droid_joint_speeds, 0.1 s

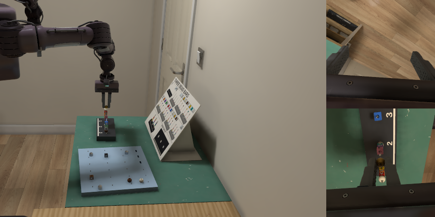R joints 95 16 -114 78 -68 9 89, 531 -75 143, 0 0 -100, -90 44 0, 14. L joints 3 121 0 127 -72 26 131, 351 375 319, 0 0 -100, 0 100 0, 110. Torso joints 809. Base. Camera -267 -1477 764, 59 72 -36, 79 -61 8

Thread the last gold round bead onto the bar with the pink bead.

[0.00, -0.01, 0.00, -0.01, 0.00, 0.00, 0.00, 1.00, 0.00, 0.00, -0.01, -0.01, 0.00, 0.00, -0.01, 0.00, 0.000, 0.000, 0.000, 0.00]
